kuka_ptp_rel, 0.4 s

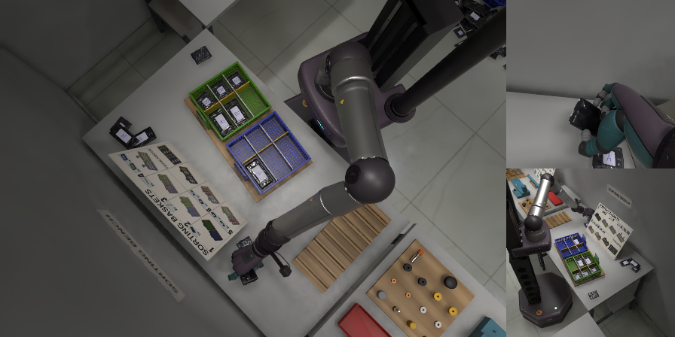R joints -62 68 -28 90 18 -17 51, 563 395 828, 18 36 -92, 98 -6 16, 30, tips 16 16 110, 16 77 108, 7 45 62, -11 43 56, -22 42 51. Torso joints 733. Base. Camera 473 262 1972, -7 -15 -99, -89 45 0

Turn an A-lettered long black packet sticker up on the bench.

PTP_REL {A1 -1.78, A2 0.67, A3 3.65, A4 7.50, A5 8.87, A6 -17.28, A7 7.64}
GRIP(15.3)
